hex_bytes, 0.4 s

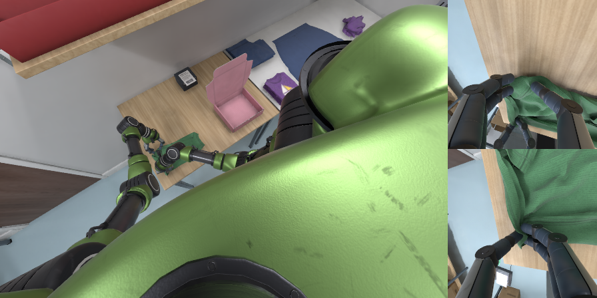R -343 871 157, -29 96 -7, 79 28 55, 0, tips 0 -7 146, 12 6 147, -12 7 148. L -414 873 286, -8 94 -33, 84 24 49, 27, tips 0 23 146, 12 -21 146, -12 -22 147. Base. Camera 1700, 0 95 31, 100 0 0

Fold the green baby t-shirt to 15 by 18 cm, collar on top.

800800800800800800FFF8008008008008008008008008007BD7E17636D590F83ACA5800800800800800800800800800800800800
